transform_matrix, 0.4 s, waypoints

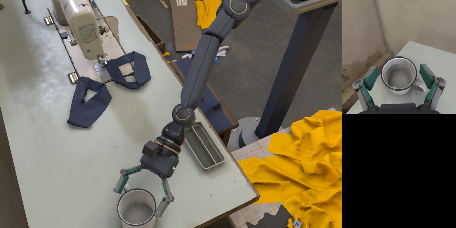R 807 368 88, 77 50 -41, 54 -84 0, 96. Camera 881 671 812, -28 -54 -79, -90 44 1
matrix: 0.343 0.543 0.766 0.807 0.223 -0.840 0.495 0.368 0.912 0.001 -0.409 0.088; gripper: 0.096

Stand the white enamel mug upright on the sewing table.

matrix: 0.340 0.543 0.768 0.811 0.223 -0.840 0.495 0.371 0.914 0.003 -0.406 0.079
